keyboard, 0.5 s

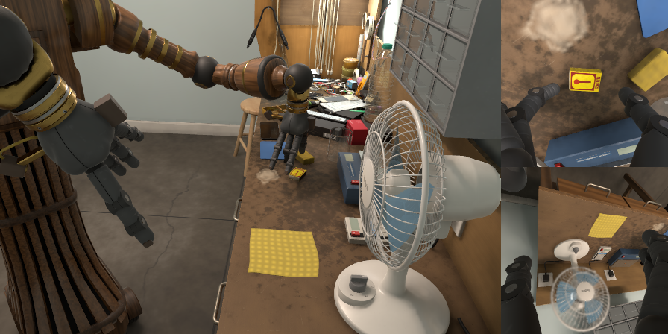R -148 281 433, 40 87 29, -32 -17 93, 126, tips 0 -76 145, 23 74 146, 0 74 146, -23 102 129. L 134 529 1012, 3 100 3, 51 -4 86, 72, tips 0 52 145, 23 -102 129, 0 -38 147, -23 -99 132. Camera 596, 0 49 87, 100 -1 0

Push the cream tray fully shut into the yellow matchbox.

L> d9 f23 s1 i1 x30 thumb 0 -14 0 middle 0 8 0
